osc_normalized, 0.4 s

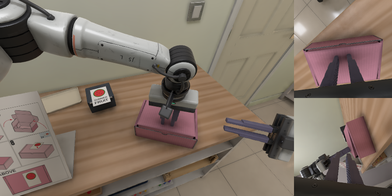R 424 -239 128, 27 96 -9, -50 6 -87, 17. L 439 -40 98, 14 -1 -99, 13 99 0, 24. Base. Head 6 45. Camera 151 8 499, 71 7 -70, 10 -99 0

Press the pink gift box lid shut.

[-0.001, 0.003, 0.004, 0.000, 0.000, 0.000, 0.73, -0.004, 0.000, -0.079, 0.000, 0.000, 0.000, 0.63, 0.000, 0.000, 0.000, 0.000, 0.000]
